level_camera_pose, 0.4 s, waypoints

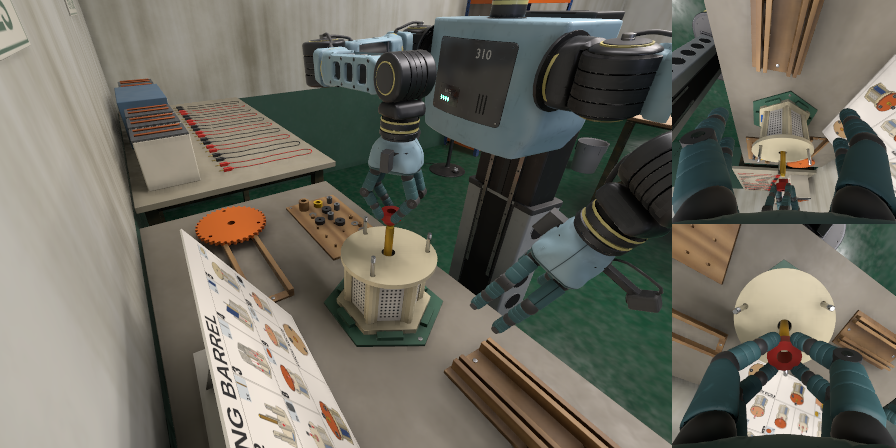R 96 305 522, 0 100 0, 87 0 -50, 9, tips 19 -11 130, 19 14 130, -19 15 130, -19 -14 130. L 245 332 347, -28 91 32, -76 0 -65, 112, tips 19 66 131, 19 -66 131, -19 -66 131, -19 66 131. Base. Camera 538, 0 54 84, 100 1 0
R524576380500600500587500450009t500500500i500500500m500500500r500500500 L561583337472591532424500435112t500500500i500500500m500500500r500500500 B500500500

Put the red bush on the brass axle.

R524578381500600499587500450000t499509496i501484492m501483492r501517492 Li500501499r500499500
